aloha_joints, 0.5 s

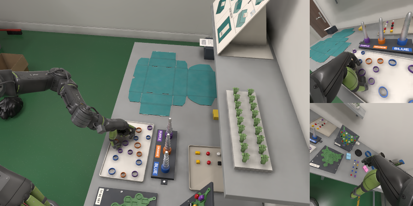R joints 120 36 -81 109 -94 96 -108, 445 -103 334, 0 0 -100, 100 0 0, 96, tips 15 -12 123, 21 106 124, 4 106 125, -13 107 122, -28 104 102. L joints 20 59 -32 122 15 -87 103, 473 352 12, 34 -11 -94, -56 -82 -10, 23, tips 17 -20 106, 17 -73 108, 6 -44 74, -10 -40 66, -21 -39 60. Torso joints 347. Base. Camera 787 -288 913, -21 69 -69, 95 30 1
[0.343, 1.023, -0.555, 2.131, 0.260, -1.516, 1.803, 0.24, 0.017, -0.020, 0.106, 0.017, -0.073, 0.108, 0.006, -0.044, 0.074, -0.010, -0.040, 0.066, -0.021, -0.039, 0.060, 2.092, 0.630, -1.419, 1.903, -1.640, 1.678, -1.880, 1.00, 0.015, -0.012, 0.123, 0.021, 0.106, 0.124, 0.004, 0.106, 0.125, -0.013, 0.107, 0.122, -0.028, 0.104, 0.102, 0.347, 0.000, 0.000, 0.000]

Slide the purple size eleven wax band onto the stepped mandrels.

[0.326, 1.018, -0.560, 2.117, 0.241, -1.495, 1.811, 0.13, 0.017, -0.027, 0.106, 0.018, -0.064, 0.108, 0.006, -0.044, 0.074, -0.010, -0.040, 0.066, -0.022, -0.039, 0.059, 2.092, 0.630, -1.419, 1.903, -1.640, 1.678, -1.880, 1.00, 0.015, -0.012, 0.123, 0.021, 0.106, 0.124, 0.004, 0.106, 0.125, -0.013, 0.107, 0.122, -0.028, 0.104, 0.102, 0.347, 0.000, 0.000, 0.000]
